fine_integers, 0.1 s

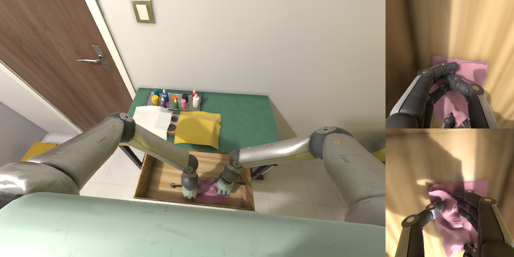R 323 -140 637, -1 0 -100, -100 1 1, 25, tips 0 -21 143, 23 18 146, 0 22 146, -23 24 146. L 281 31 639, -1 -1 -100, 100 -1 -1, 0, tips 0 -3 140, 23 6 141, 0 -16 149, -23 7 141. Base. Head 5 56. Camera 125 6 1490, 56 5 -83, 9 -100 0
32272,-14036,63684,22090,-22217,-180,2481,0,-2077,14298,2303,1777,14556,0,2174,14573,-2303,2421,14569,28124,3056,63901,-22289,-22117,263,0,0,-324,14033,2303,599,14138,0,-1618,14932,-2303,714,14091,0,0,0,884,9768

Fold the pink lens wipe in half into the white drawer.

32057,-14191,63516,22084,-22232,-98,3257,0,-2677,14498,2303,2477,14656,0,2574,14672,-2303,2621,14669,28127,3062,63837,-22294,-22120,254,0,0,-1611,13157,2303,607,14142,0,712,13971,-2303,658,14072,2,17,3,879,9767
